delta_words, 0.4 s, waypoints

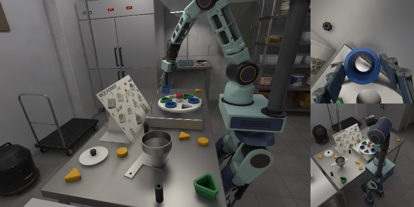R 58 325 1111, -18 96 22, 77 0 64, 71. Base. Camera 502, -2 38 92, 100 6 0

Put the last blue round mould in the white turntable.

R right 44 up 8 near 66 cw 4 close 10 B500500500
